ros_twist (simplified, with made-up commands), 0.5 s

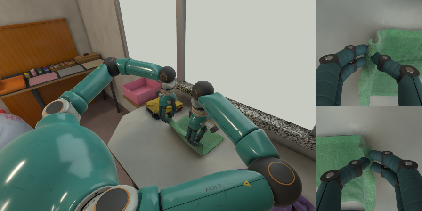R 493 -119 93, -4 2 -100, -100 4 4, 0, tips 0 -8 143, 12 8 145, -12 8 145. L 511 73 91, -4 0 -100, 100 -6 -4, 2, tips 0 9 143, 12 -10 145, -12 -10 146. Base. Camera 106 -402 598, 49 67 -56, 77 -63 -8

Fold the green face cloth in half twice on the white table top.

right_twist: {linear: {x: 0.115, y: -0.006, z: 0.024}, angular: {x: 0.00, y: 0.04, z: -0.01}}
right_gripper: {position: 0.000}
right_thumb: {thumb_x: 0.000, thumb_y: 0.000, thumb_z: 0.000}
right_index: {index_x: 0.000, index_y: 0.000, index_z: 0.000}
right_middle: {middle_x: 0.000, middle_y: 0.000, middle_z: 0.000}
left_twist: {linear: {x: 0.114, y: -0.006, z: 0.023}, angular: {x: 0.01, y: 0.03, z: 0.03}}
left_gripper: {position: 0.000}
left_thumb: {thumb_x: 0.000, thumb_y: 0.000, thumb_z: 0.000}
left_index: {index_x: 0.000, index_y: 0.000, index_z: 0.000}
left_middle: {middle_x: 0.000, middle_y: 0.000, middle_z: 0.000}
cmd_vel: {linear: {x: 0.000, y: 0.000}, angular: {z: 0.000}}
